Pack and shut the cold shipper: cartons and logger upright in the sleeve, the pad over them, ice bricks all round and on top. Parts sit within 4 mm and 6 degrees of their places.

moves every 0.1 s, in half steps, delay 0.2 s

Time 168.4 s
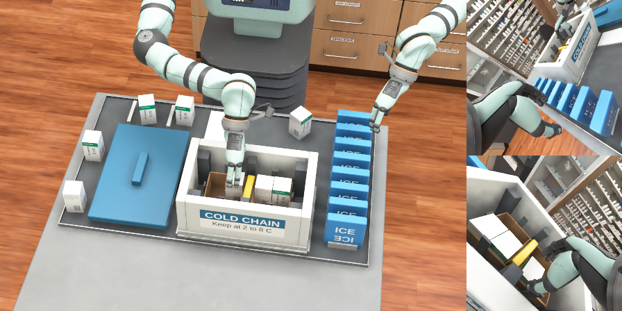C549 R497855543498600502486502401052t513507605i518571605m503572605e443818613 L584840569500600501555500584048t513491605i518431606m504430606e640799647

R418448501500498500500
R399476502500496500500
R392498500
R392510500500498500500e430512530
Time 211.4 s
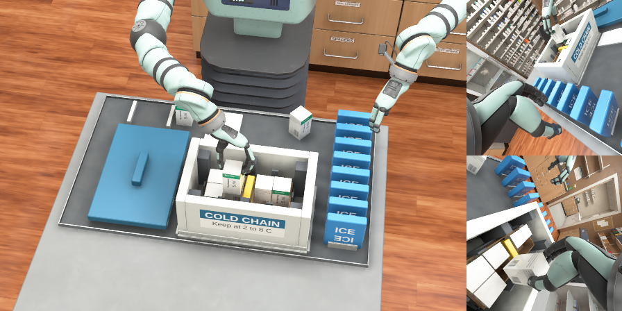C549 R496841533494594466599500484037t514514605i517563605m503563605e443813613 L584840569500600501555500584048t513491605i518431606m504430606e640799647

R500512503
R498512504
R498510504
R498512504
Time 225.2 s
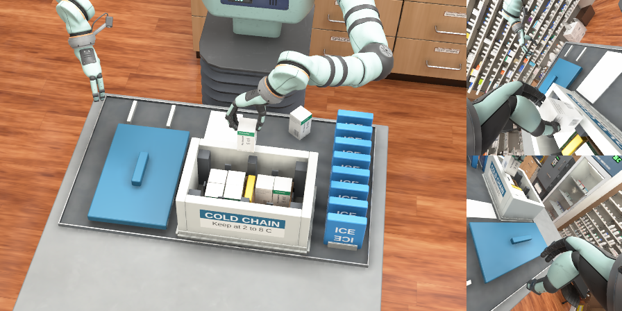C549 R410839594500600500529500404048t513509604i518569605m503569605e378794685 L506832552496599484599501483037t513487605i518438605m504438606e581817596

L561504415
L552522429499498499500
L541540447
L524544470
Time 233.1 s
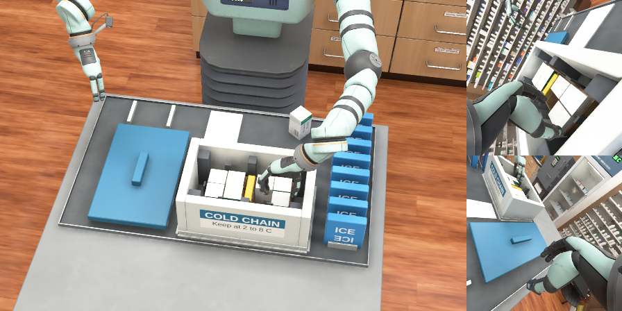C549 R410839594500600500529500404048t513509604i518569605m503569605e378793686 L523853529497598481598499482052t512493605i517428605m503428605e576822596

L524454583501520501500
L527484599501524501500
L527506605503526500500e574526528
L527520605503526500500
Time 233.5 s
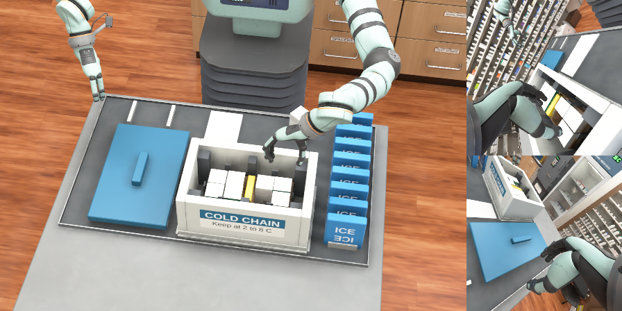C549 R410839594500600500529500404048t513509604i518569605m503569605e378794686 L527843546494598481595500469052t512493605i518428605m503428605e591824599

L527524605504526499500
L527524605504528499500
L524524605504528502500
L524524605504526502500
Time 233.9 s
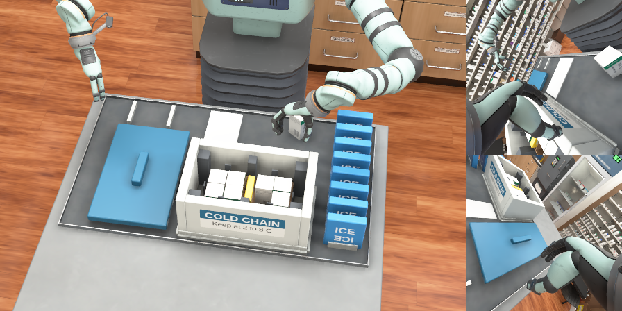C549 R411839594500600500529500404048t513509604i518569605m503569605e378794685 L532848568492598483587499451052t512493605i518428605m503428605e605830607

L527524605503526500500
L526524603503526500500
L525530596504524499500e532526538
L521538583504522499500
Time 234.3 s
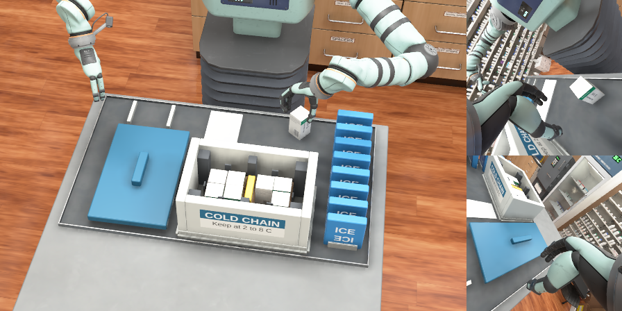C549 R411839594500600500529500404048t513509604i518569605m503569605e378794685 L537853591488598485576499435052t512493605i518428605m503428605e616834616

L514542555503514500500
L506538524
L502522509
L501506504500502500500
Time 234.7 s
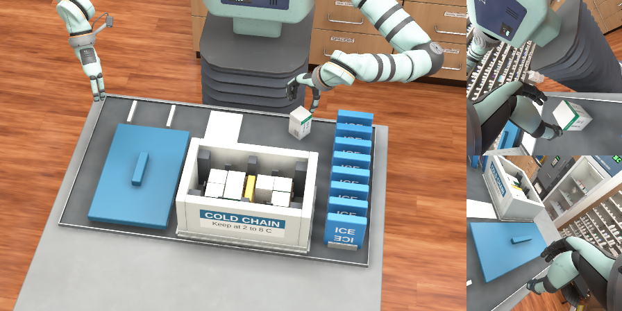C549 R411839594500600500529500404048t513509604i518569605m503569605e378794685 L540861603487598488569500428052t512493605i518428605m503428605e620839622

hold
hold
hold
L501498501
hold
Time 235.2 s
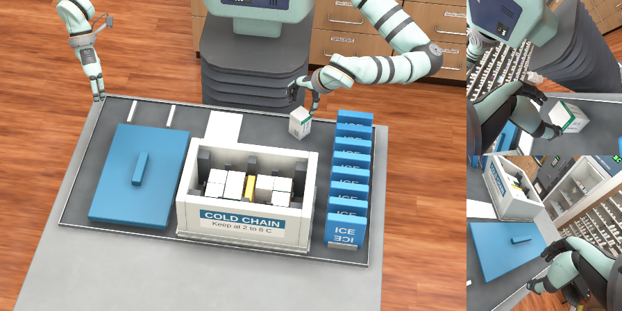C549 R411839594500600500529500404048t513509604i518569605m503569605e378794685 L540863603487598488569500427052t512493605i518428605m503428605e620840623

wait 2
L501514501
L500530500
L500532500
L501526501
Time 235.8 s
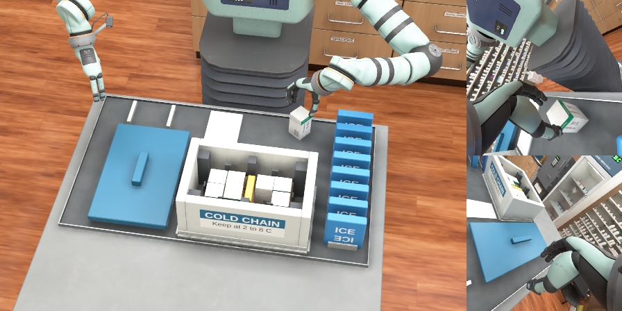C549 R411839594500600500529500404048t513509604i518569605m503569605e378794685 L540866603487598488569500427052t512493605i518428605m503428605e619843624

L501514501
hold
hold
L503498503
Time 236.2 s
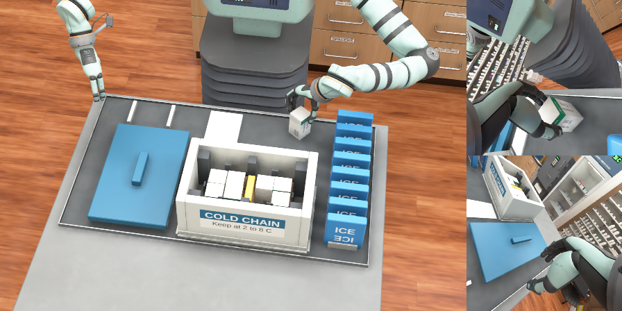C549 R411839594500600500529500404048t513509604i518569605m503569605e378794685 L540870603487598488569500427052t512493605i518428605m503428605e619845626

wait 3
Lt500495500i500505500m500505500
hold
Li500505500m500505500
Lt500496500i500505500m500505500
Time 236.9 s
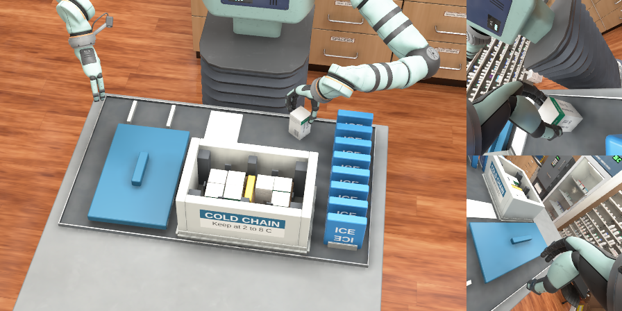C549 R411839594500600500529500404048t513509604i518569605m503569605e378794685 L540871603487598488569500427048t512491605i518430605m503430605e619845626

Lt500496500i500505500m500505500
Lt500496500i500505500m500505500
Lt500499500i500501500m500501500
Lt501494499i500503499m500501499
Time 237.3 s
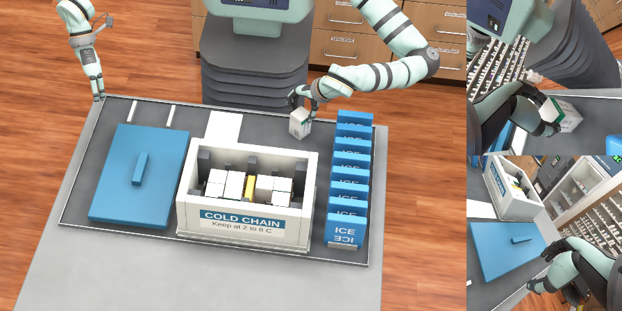C549 R411839594500600500529500404048t513509604i518569605m503569605e378794685 L540871603487598488569500427039t512488605i518436606m503436606e619845626

Lt501489498i500505499m500502499
Lt501487498i500507499m500504499
hold
Lt500488498i500509499m500506499
hold
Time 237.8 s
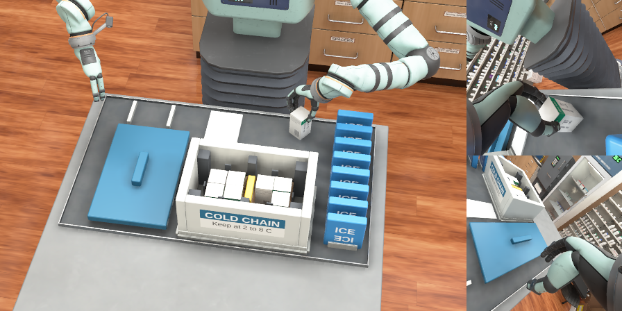C549 R411839594500600500529500404048t513509604i518569605m503569605e378794685 L540871603487598488569500427037t513486604i518436605m503436605e619845626

hold
L500476503
L500452500
L500432497
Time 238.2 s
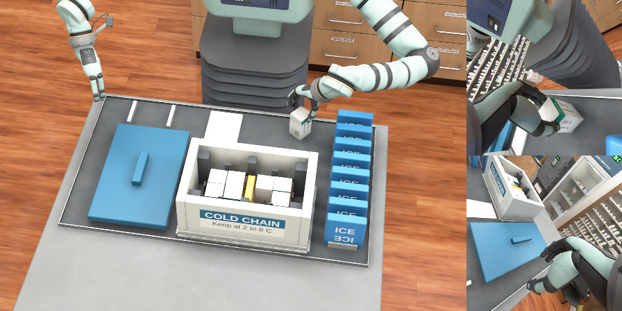C549 R411839594500600500529500404048t513509604i518569605m503569605e378794685 L540870603487598488569500427037t513486604i518437605m503437605e619844625

L499418493500498500500e497452470
L492408483500494500500e491446463
L490404471500492500500e485440460
L484408455501488501500
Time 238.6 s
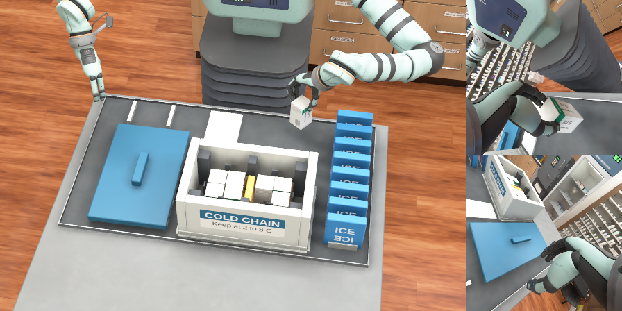C549 R411839594500600500529500404048t513509604i518569605m503569605e378794685 L540855601488598488570500428037t512486604i518437605m503437605e619833619

L476416441501484501500
L471434429500480500500
L469450418500478500500
L465468410499476501500
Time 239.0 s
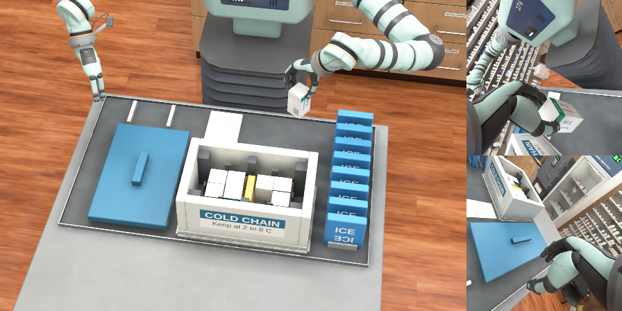C549 R411839594500600500529500404048t513509604i518569605m503569605e378794685 L535836590489599487577500436037t512486604i518437605m503437605e612821609

L462482405497474500500
L463494402497472500500
L462502405497472500500
L462504405497474500500
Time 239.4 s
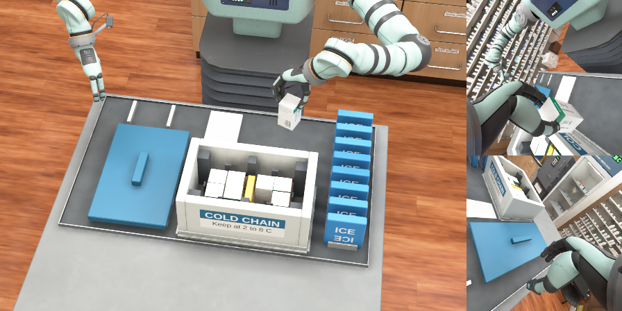C549 R411839594500600500529500404048t513509604i518569605m503569605e378794685 L527830569492599486587501451037t512486604i518437605m503437605e600816601

L463506402497474500500
L463508402497472500500
L464512406496474501500
L470528422496478501500
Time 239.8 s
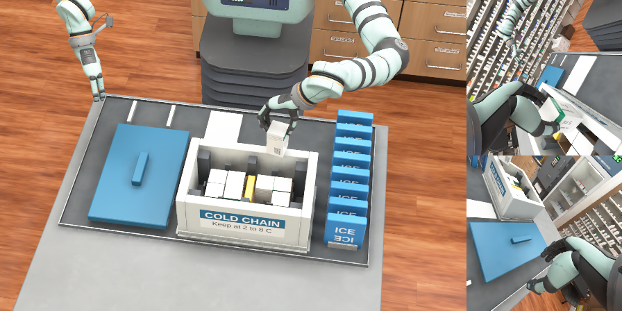C549 R411839594500600500529500404048t513509604i518569605m503569605e378794685 L519831548495599485595500469037t512486604i518437605m503437605e583813596

L478544442497482500500
L489548467497490500500
L499544487497496500500
L503526497497498500500
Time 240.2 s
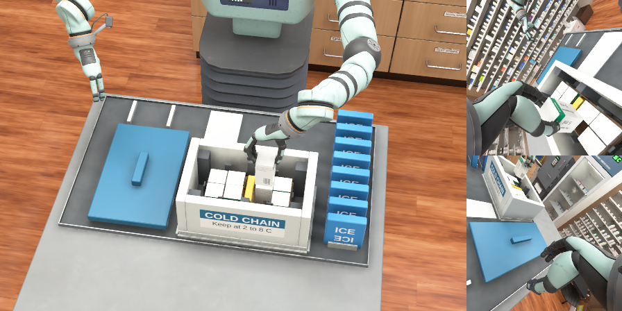C549 R410839594500600500529500404048t513509604i518569605m503569605e378794686 L513838532497599484599501483037t512486604i518437605m503437605e569812594

L503508503
hold
hold
hold
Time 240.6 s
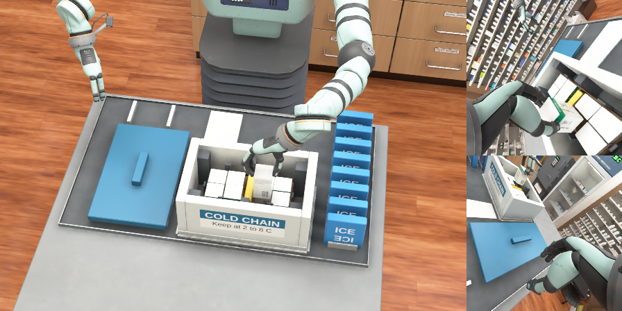C549 R411839594500600500529500404048t513509604i518569605m503569605e378794686 L512843531497599483599501484037t512486604i518437605m503437605e569814595

hold
hold
L501496499
L500498494
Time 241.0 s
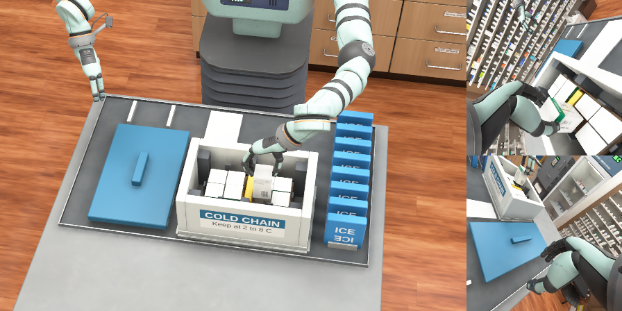C549 R410839594500600500529500404048t513509604i518569605m503569605e378794686 L512843531497599483599500484037t512486604i518437605m503437605e569814595

L500502497501500501500
L501504501
L504506504500500500500
L504508504
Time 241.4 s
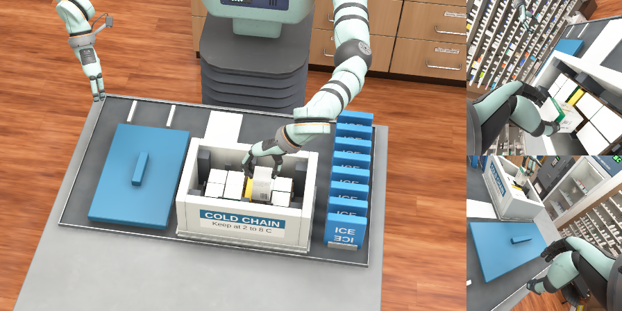C549 R410839594500600500529500404048t513509604i518569605m503569605e378794686 L512843529496599484599501484037t512486604i518437605m503437605e567813594

L506512503
L504516504
L505514506
L507510507
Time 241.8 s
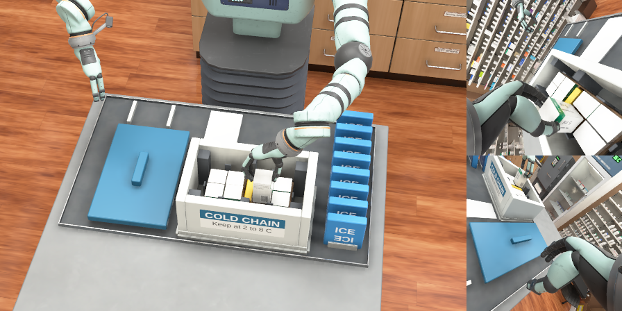C549 R411839594500600500529500404048t513509604i518569605m503569605e378794686 L512847530497599484599501484037t512486604i518437605m503437605e568815595

L507508507t502487498i499508498
L505510506
L503510503
L503510503
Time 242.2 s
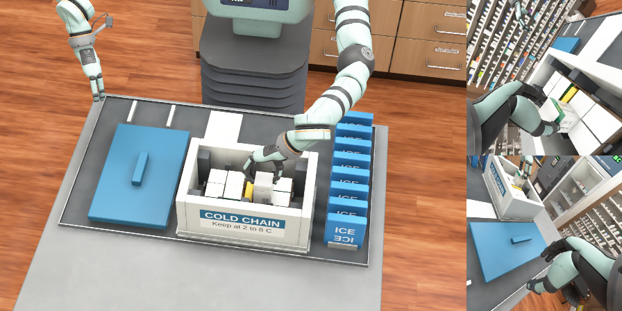C549 R410839594500600500529500404048t513509604i518569605m503569605e378794686 L513850530497599484599501484037t513486604i517437605m503437605e570818595

L503510503
L503508503
hold
L503500503
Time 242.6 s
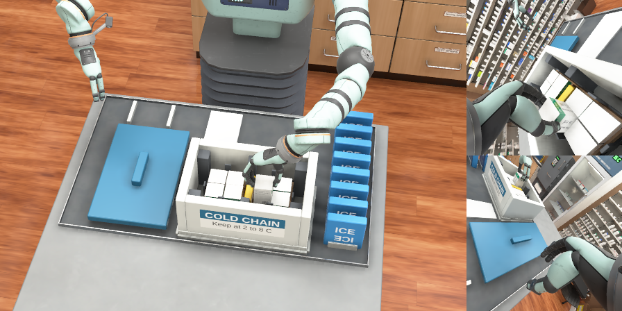C549 R410839594500600500529500404048t513509604i518569605m503569605e378794686 L513852530497599484599501484037t513487604i517437605m503437605e569819595

Lt500487498
hold
hold
L504524504499504501500
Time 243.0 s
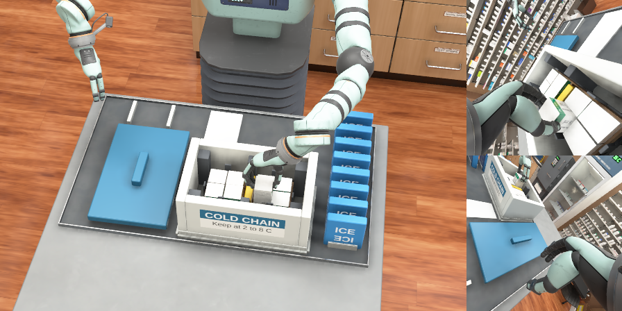C549 R410839594500600500529500404048t513509604i518569605m503569605e378794686 L513853530496599484599501484037t513487604i517437605m503437605e569819595

L504548504497506506500
L503540503498504504500
L503520503
hold
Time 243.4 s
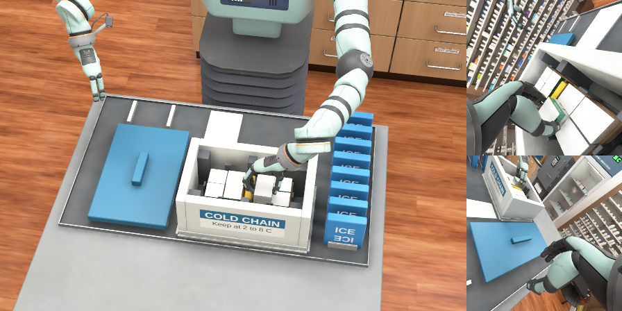C549 R410839594500600500529500404048t513509604i518569605m503569605e378794686 L513861530494598483598503481037t513487604i517437605m503437605e569824596

L501498504
hold
hold
hold
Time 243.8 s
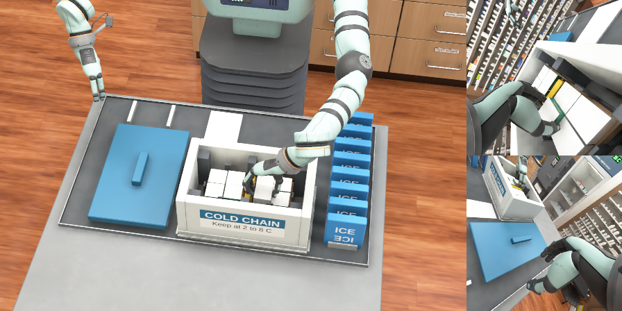C549 R410839594500600500529500404048t513509604i518569605m503569605e378794686 L513861530494598483598503481037t512487604i517437605m503437605e569824596

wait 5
Lt500487498
hold
hold
hold
Lt500493499i500504499m500502499
Lt500499500i500501500m500501500
Lt500501500i500499500m500499500
Lt500502500i500498500m500498500
Lt500502500i500498500m500498500
Lt500503500i500498500m500497500
Lt500504500i500497500m500497500
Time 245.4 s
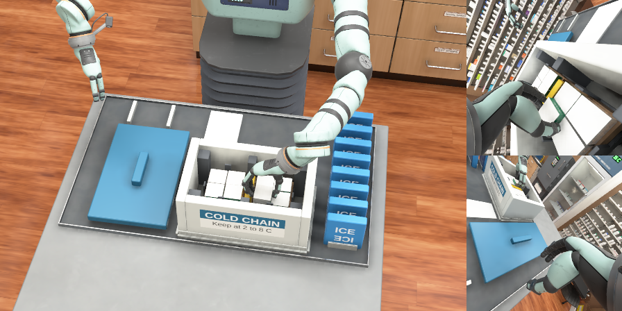C549 R410839594500600500529500404048t513509604i518569605m503569605e378794686 L513862530494598483598503481041t512489604i517435605m503435605e569824596

Lt500504500
Lt501504500
hold
hold
hold
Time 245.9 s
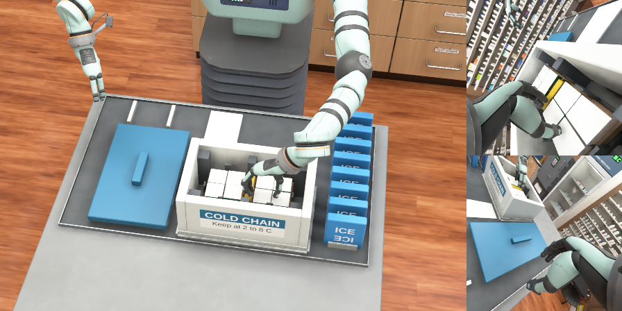C549 R410839594500600500529500404048t513509604i518569605m503569605e378794686 L513862530494598483598503481049t512493604i517432605m503432605e569824596

hold
hold
hold
Lt501500500
hold
Lt500499500
hold
L503498503
hold
hold
Lt500499500
hold
hold
hold
Lt500498500
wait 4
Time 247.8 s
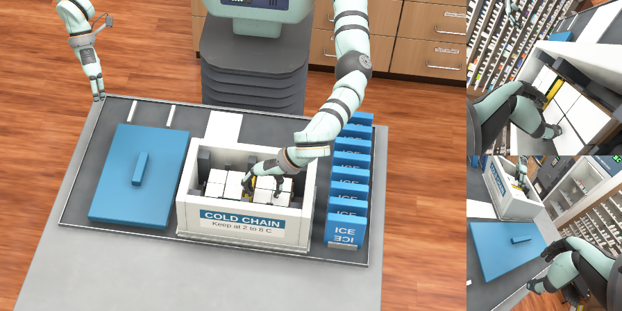C549 R410839594500600500529500404048t513509604i518569605m503569605e378794686 L513862530494598483598503481047t512492604i517432605m503432605e569824596

hold
hold
Lt501499500
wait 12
Lt501500500
hold
hold
hold
hold
hold
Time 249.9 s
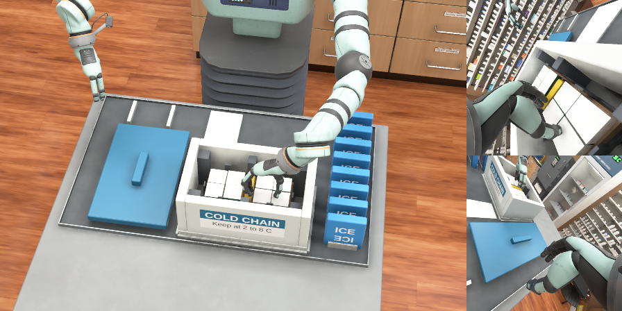C549 R410839594500600500529500404048t513509604i518569605m503569605e378794686 L513861530494598483598503481048t512492605i517432605m503432605e569824596

Lt500500501
hold
hold
Lt500499500
hold
hold
hold
Lt500500499
hold
hold
hold
hold
hold
hold
hold
hold
hold
Lt501499501
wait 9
Lt500500499
hold
hold
hold
hold
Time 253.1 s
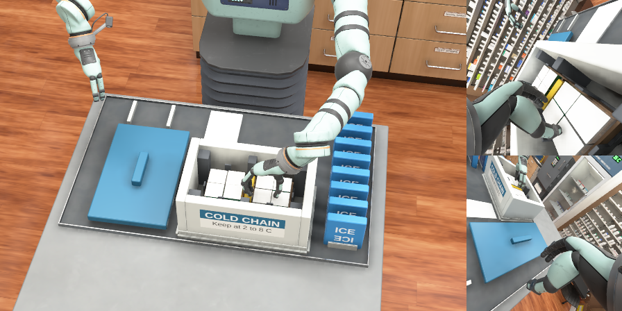C549 R410839594500600500529500404048t513509604i518569605m503569605e378794685 L513862530494598483598503481048t512492604i517432605m503432605e569824596

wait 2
Lt500500501
hold
R504498502500498500500t500498500i500502500m500503500 L503494503t501501501i500498500m500497500
R520504501500492500500t500492500i500508500m500508500 L506478503t501507500i500492500m500492500
R537512499500486500500t500487500i500513500m500513500 L507454505t501513500i500486500m500486500
R557520497500478500500t500484499i500516499m500516500 L523436514501490501500t500516499i500486501m500483500
R574528495500470500500t500487499i500512499m500513500 L544432525504480502500t500513499i500489500m500486500
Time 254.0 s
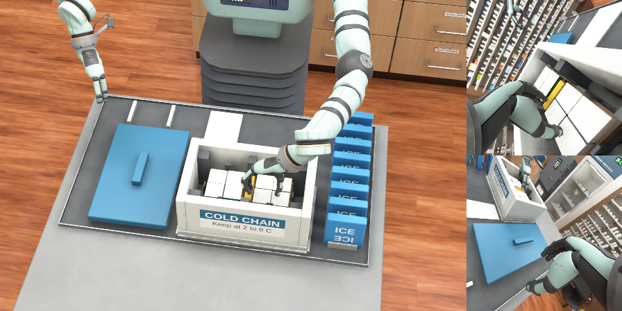C549 R414841594500600500534500406062t513502605i518577606m503576605e378796684 L513857530494598483598503481061t513498605i517425605m503424606e570822596

R584530494500466500500i500507499 L563448534504472502500i500492499
R585530493500466500500 L574470541506468503500
R584532494500466500500 L576480542507466502500
R584534494500464500500 L576482542507464502500
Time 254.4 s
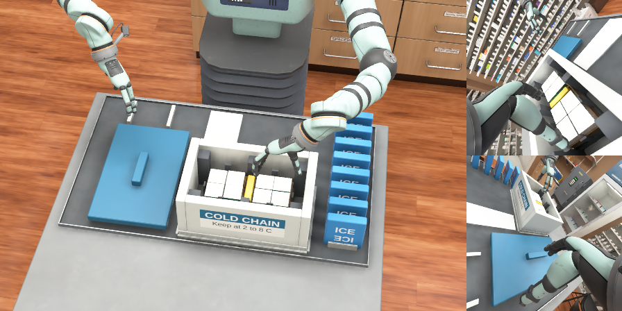C549 R429847592500600500553500415081t512490603i518589604m503589605e378803676 L523847536496599484600504498081t513510603i517412605m503411606e584822597

R581534494500464500500 L576482542507464502500
R582532496499466499500 L576482542508464503500
R582532496499466499500 L576482542508466503500
R583534493500466500500 L576482542507466502500
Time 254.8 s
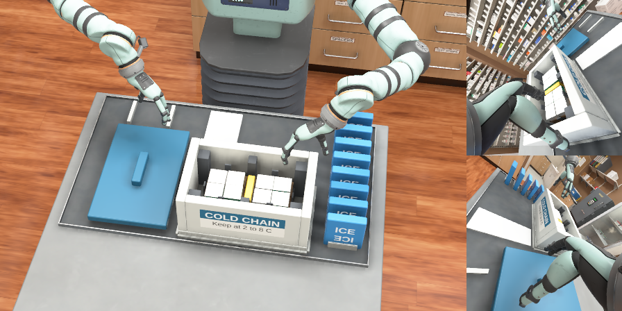C549 R447855591500600500574500432081t512490603i518589604m503589605e381814663 L539843545499599487597505525081t513511603i517412605m503411606e605823605

R583532493500466500500 L576480539507464502500
R582532496499466499500 L576482539508464500500
R582532496499466499500 L574482541508466500500
R580534496499466501500 L573480542507466502500
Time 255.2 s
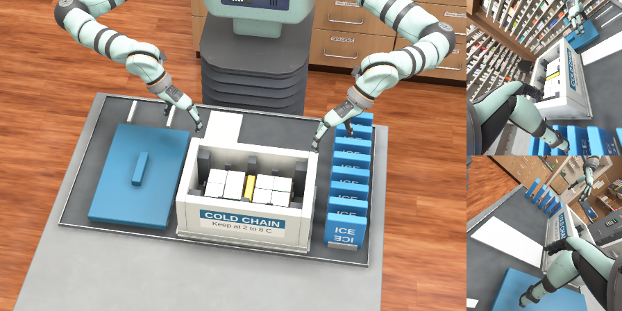C549 R467864589500600500590500457081t512490603i518589604m503589605e392826646 L558839555500600492585504553081t513511603i517412605m503411606e626817620

R571540495499468501500 L573480542507464502500
R564546496499472499500 L573482542507464502500
R540542499499482499500 L570490539506468500500
R515536502 L563498537506470500500
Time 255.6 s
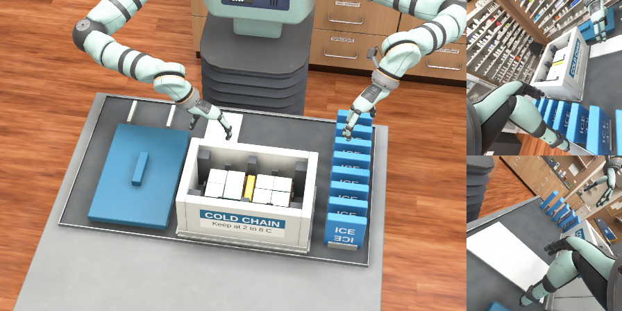C549 R484874587500600500598500480081t512490603i518589604m503589605e404835636 L574836564500600497567502574081t513511603i517412605m503411606e637806636

R501522501 L540514526506480500500
L516526512503490500500
L504520504
L501506501
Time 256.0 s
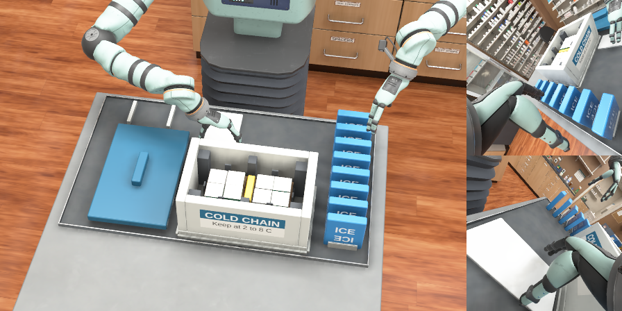C549 R486879588500600500599500483081t512490603i518589604m503589605e407838635 L584839569499600500555500584081t513511603i517412605m503411606e640797647

L500498503
hold
hold
hold
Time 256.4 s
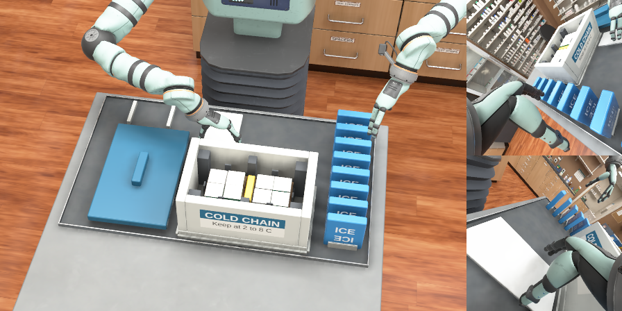C549 R486879587500600500599500483081t512490603i518589604m503589605e406838635 L584840569499600500554500584081t513511603i517412605m503411606e640797648

R497498503 L497496503
R496498501 L496496501
hold
hold
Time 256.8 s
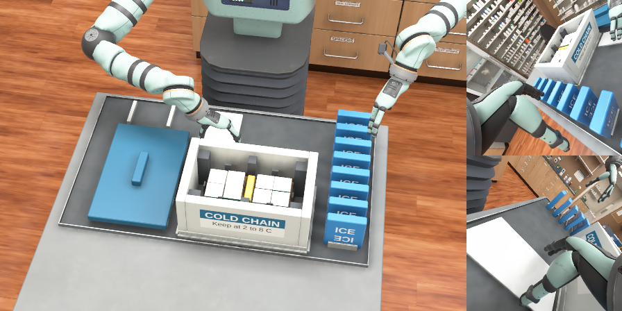C549 R486879587500600500599500483081t512490603i518589604m503589605e406838636 L584840569499600500555500584081t513511603i517412605m503411606e640797647

R498496504
L498498504
hold
Rt500499500i500502499m500501500
Rt500493497i500508496m500505498
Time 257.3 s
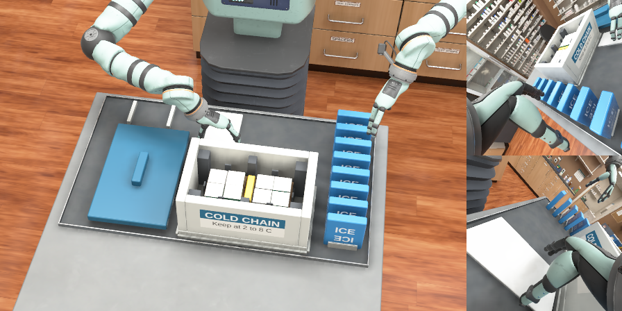C549 R485879587500600500599500483081t512490603i518589604m503589605e406838636 L584840569499600500555500584081t513511603i517412605m503411606e640797647

Rt500487493i500515491m500512493
Rt501483489i500518488m500515490
Rt499486489i500516488m500516489
Rt499491492i500510491m500511492
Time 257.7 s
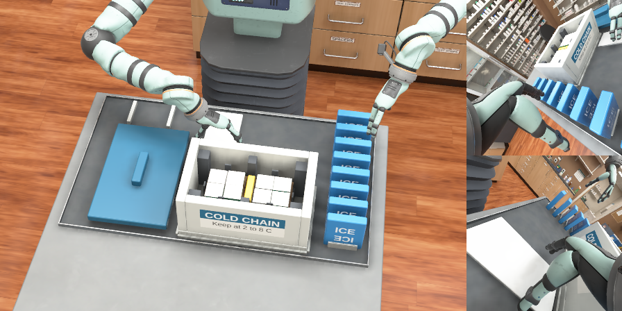C549 R485879587500600500599500483081t512478597i518601599m503599599e406838636 L584840569499600500555500584081t513511603i517412605m503411606e640797647

hold
Rt500498498
Rt501499499m501501499
hold
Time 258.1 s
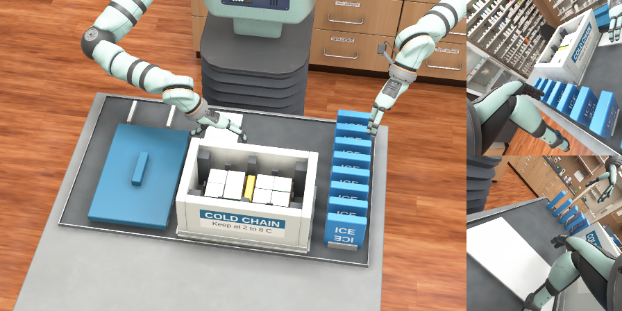C549 R486879587500600500599500483081t512469589i518610590m504611591e406838636 L584840569499600500555500584081t513511603i517412605m503411606e640797647

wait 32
Rt500503503i500494504m500496503
Rt500509507i500489508m500490507
Rt500511508i500487509m500488509
Rt500509507i500492506m500489508
Rt500506504i500495503m500495503
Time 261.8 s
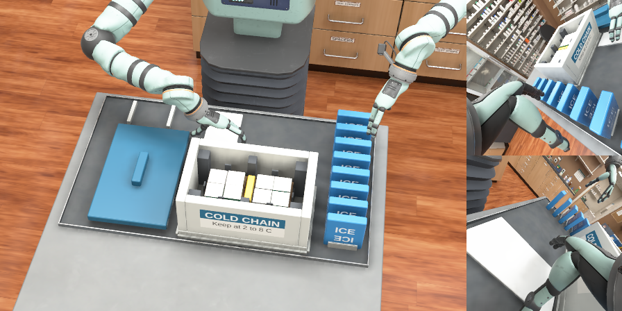C549 R486879587500600500599500483081t513474593i518603595m504605596e406838636 L584840569499600500555500584081t513511603i517412605m503411606e640797647

Rt500504503i500497502m500497502
Rt500499500
Rt500492495i500501500m499500500
Rt500498498i500499500m500499500
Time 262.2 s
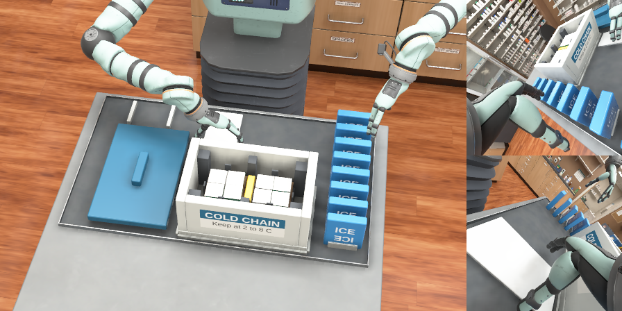C549 R486879587500600500599500483081t513482600i518596600m504597601e406838636 L584840569499600500555500584081t513511603i517412605m503411606e640797647

Rt500503501i500499501
Rt500507503i500496502m500498501
Rt500500499i500501500m500500501
Rt500501501i500500499m500501500
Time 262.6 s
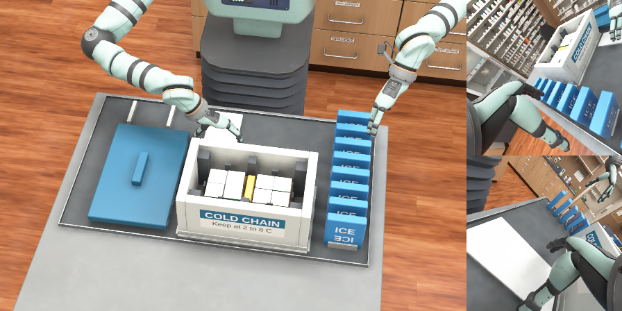C549 R486879587500600500599500483081t513481599i518595601m504596601e406838636 L584840569499600500555500584081t513511603i517412605m503411606e640797647

Rt500501500i500499500m500499500
Rt500501501i500501500m500500499
Ri500499500m500499500
Rt500498499i500501499m500501500
